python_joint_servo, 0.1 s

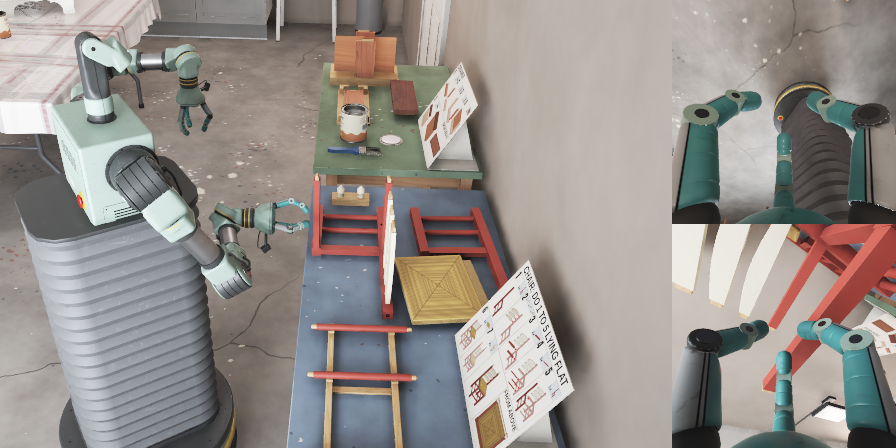R joints 28 9 -71 96 -15 -128 39, 527 -98 152, 87 -50 -2, 50 87 0, 33, tips 0 -26 145, 21 12 145, -21 12 145. L joints 90 77 -86 111 -127 116 -35, 402 439 254, 0 0 -100, 86 -50 0, 53, tips 0 34 147, 30 -17 146, -30 -17 146. Torso joints 365. Base. Camera -293 -1542 1244, 45 70 -56, 85 -53 2
right.servo_j([0.494, 0.153, -1.243, 1.678, -0.257, -2.239, 0.688])
right.gripper.move(0.033)
right.move_thumb(0.000, -0.026, 0.145)
right.move_index(0.021, 0.012, 0.145)
right.move_middle(-0.021, 0.012, 0.145)
left.servo_j([1.575, 1.342, -1.497, 1.931, -2.219, 2.020, -0.610])
left.gripper.move(0.053)
left.move_thumb(0.000, 0.034, 0.147)
left.move_index(0.030, -0.017, 0.146)
left.move_middle(-0.030, -0.017, 0.146)
torso.move(0.365)
base.move(0.000, 0.000, 0.000)

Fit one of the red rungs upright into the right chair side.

right.servo_j([0.506, 0.433, -1.311, 1.983, -0.175, -2.115, 0.630])
right.gripper.move(0.043)
right.move_thumb(0.000, -0.030, 0.147)
right.move_index(0.025, 0.014, 0.147)
right.move_middle(-0.025, 0.015, 0.147)
left.servo_j([1.573, 1.344, -1.498, 1.929, -2.218, 2.015, -0.612])
left.move_thumb(0.000, 0.035, 0.147)
